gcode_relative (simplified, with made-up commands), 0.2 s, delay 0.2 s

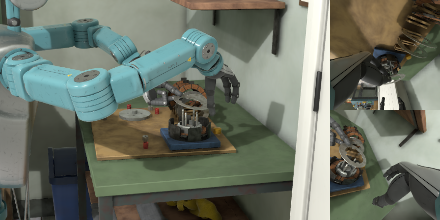R 585 -437 157, 15 7 -99, 88 44 17, 70, tips 15 4 124, 21 89 125, 4 89 125. L 556 -242 130, 64 -76 -8, 26 12 96, 0, tips 15 -38 125, 17 -49 125, 6 -45 63. Base. Camera -153 -1614 561, 42 86 -29, 90 -44 1

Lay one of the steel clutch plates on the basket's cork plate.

T1 G91 G1 X0.0 Y0.0 Z0.0 A0.0 B0.0 C0.0 S70.6
T2 G91 G1 X-2.1 Y-4.1 Z-0.9 A2.8 B-4.9 C-4.9 S0.0
